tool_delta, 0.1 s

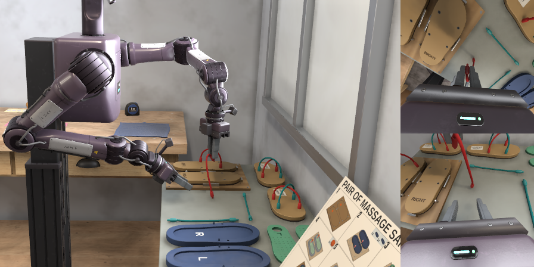R -26 599 1539, 76 59 27, 33 0 -94, 44. L 64 505 1586, 0 100 0, 60 0 -80, 10. Base. Camera 657, 1 26 96, 100 -4 0

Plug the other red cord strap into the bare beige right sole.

R499501502 L500500501500500500490 B500500500
